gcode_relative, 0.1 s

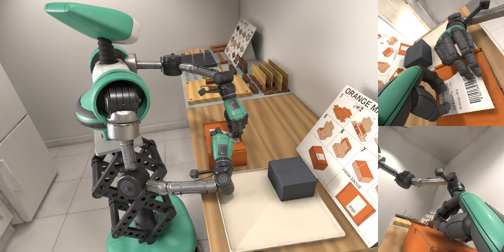R 332 -267 983, 22 91 -34, 29 27 92, 0, tips 15 44 123, 24 55 125, 7 56 125, -10 43 56, -22 42 51. L 417 -262 973, 0 5 -100, 1 100 5, 23, tips 15 -28 124, 24 -66 126, 6 -66 126, -10 -40 66, -22 -39 60. Base. Camera 35 -992 1549, 23 81 -54, 93 -34 -12

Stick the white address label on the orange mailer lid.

T2 G91 G1 X-1.0 Y0.0 Z-2.9
